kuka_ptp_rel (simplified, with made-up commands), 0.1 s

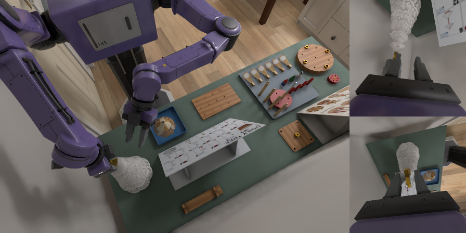R joints 142 -2 11 79 15 -75 -60, 579 -170 356, 0 0 -100, -100 -6 0, 36. L joints 83 27 102 105 -98 -73 55, 543 -69 361, 49 -51 -71, 72 69 0, 36. Torso joints 815. Camera 768 14 973, -38 10 -92, 39 92 -6

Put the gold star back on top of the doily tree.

R: PTP_REL {A1 0.93, A2 0.17, A3 0.23, A4 -0.62, A5 0.65, A6 -1.97, A7 0.74}
